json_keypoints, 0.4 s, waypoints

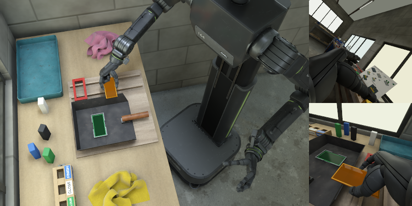R 417 -290 86, 23 49 -84, 89 -46 -2, 31, tips 12 9 104, 12 68 105, 5 37 54, -9 35 49, -18 34 44. L 353 363 242, 94 -35 1, -33 -91 -26, 81, tips 13 10 103, 18 -89 104, 3 -89 105, -11 -90 102, -24 -88 86. Base. Camera 811 451 1344, -34 -37 -86, -77 64 2
{"right": {"points": [388.6, -348.1, 187.2, 393.7, -278.0, 86.6, 439.4, -301.6, 85.6], "thumb": [12.4, 8.7, 104.3], "index": [12.2, 68.1, 105.2], "middle": [5.2, 37.4, 54.4], "ring": [-8.6, 34.5, 48.7], "little": [-17.9, 33.8, 44.1]}, "left": {"points": [240.0, 404.0, 241.6, 336.0, 317.0, 229.2, 369.3, 408.1, 255.8], "thumb": [12.6, 10.3, 103.3], "index": [17.8, -89.0, 104.3], "middle": [3.3, -89.5, 105.3], "ring": [-10.6, -90.1, 102.1], "little": [-23.6, -87.9, 85.7]}, "base": [0.0, 0.0, 0.000]}

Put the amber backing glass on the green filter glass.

{"right": {"points": [501.1, -275.8, 182.7, 509.1, -209.4, 81.4, 541.1, -226.0, 79.5], "thumb": [12.7, 16.2, 103.8], "index": [12.6, 60.6, 104.5], "middle": [5.2, 37.5, 54.2], "ring": [-8.4, 34.3, 48.8], "little": [-17.7, 33.9, 43.9]}, "left": {"points": [240.9, 404.3, 241.1, 336.8, 317.2, 228.8, 370.2, 408.4, 255.3]}, "base": [-0.1, -0.1, 0.000]}
